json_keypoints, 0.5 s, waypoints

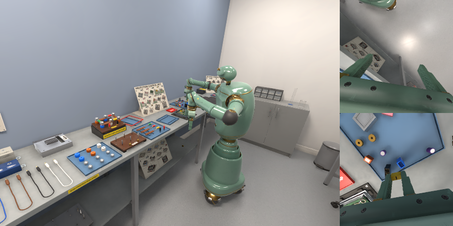R 420 -432 100, 1 0 -100, -75 -66 -1, 23. L 433 330 123, 1 0 -100, -1 100 0, 110. Base. Camera 535 1407 627, 4 -93 -37, -100 -7 7
{"right": {"points": [418.4, -431.8, 220.3, 435.5, -417.6, 100.5, 403.5, -445.9, 100.1]}, "left": {"points": [432.2, 330.4, 243.1, 432.4, 395.4, 123.1, 433.2, 265.4, 123.1]}, "base": [0.0, 0.0, 0.000]}

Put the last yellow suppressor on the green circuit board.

{"right": {"points": [455.1, -286.1, 220.4, 465.9, -287.5, 100.5, 445.9, -286.2, 100.3]}, "left": {"points": [432.9, 330.6, 243.1, 432.8, 395.6, 123.1, 432.9, 265.6, 123.1]}, "base": [-0.3, -0.4, 0.001]}
